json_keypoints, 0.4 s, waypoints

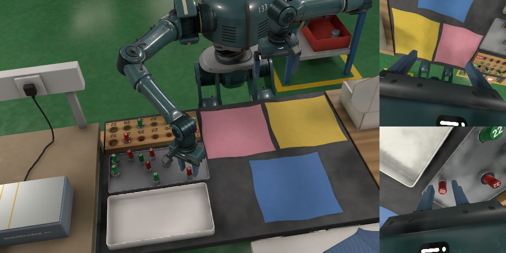R 539 -293 48, -1 0 -100, -63 -77 1, 40. L 416 23 314, 0 0 -100, 0 -100 0, 110. Base. Camera 1358 -334 1097, -70 5 -72, 15 99 -7
{"right": {"points": [539.8, -292.6, 167.6, 557.6, -269.4, 47.4, 519.5, -316.0, 47.8]}, "left": {"points": [415.8, 22.6, 434.5, 415.8, -42.4, 314.5, 415.9, 87.6, 314.5]}, "base": [0.0, 0.0, 0.000]}

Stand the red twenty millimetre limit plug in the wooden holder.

{"right": {"points": [539.5, -292.8, 162.2, 557.7, -269.5, 42.1, 519.6, -316.1, 42.3]}, "left": {"points": [415.7, 22.6, 434.5, 415.7, -42.4, 314.5, 415.8, 87.6, 314.5]}, "base": [-0.1, 0.0, 0.000]}
